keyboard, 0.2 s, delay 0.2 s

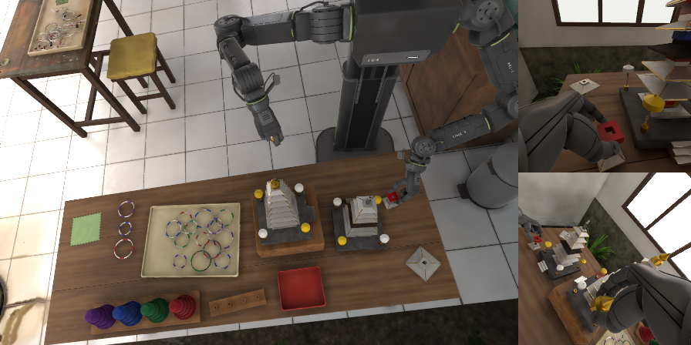R -76 899 526, 0 100 0, 42 0 -91, 18, tips 13 24 104, 20 54 105, 6 55 105, -9 36 47, -18 35 43. L 321 1212 429, -62 76 -19, -30 0 95, 15, tips 12 -20 104, 13 -58 105, 6 -37 53, -9 -35 47, -18 -35 43. Base. Camera 2073, -12 90 41, 99 14 0

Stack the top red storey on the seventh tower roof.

R> x15 L> f1 x14
